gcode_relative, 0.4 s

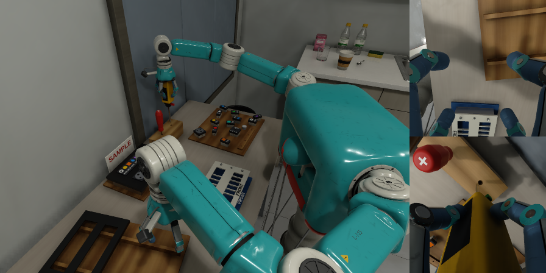R 577 -423 240, 0 1 -100, -43 -90 -1, 35, tips 0 -24 122, 25 0 122, 0 25 122, -24 0 122. L 491 270 247, -1 -1 -100, 91 41 -1, 76, tips 0 45 123, 44 0 123, 0 -45 123, -44 0 123. Base. Camera 419 612 757, -1 -81 -59, -100 1 0

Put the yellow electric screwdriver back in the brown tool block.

T1 G91 G1 X-3.1 Y-4.1 Z-10.5 A-0.9 B-0.6 C0.4 S20.0
T2 G91 G1 X0.0 Y0.0 Z0.0 A0.0 B0.0 C0.0 S76.5
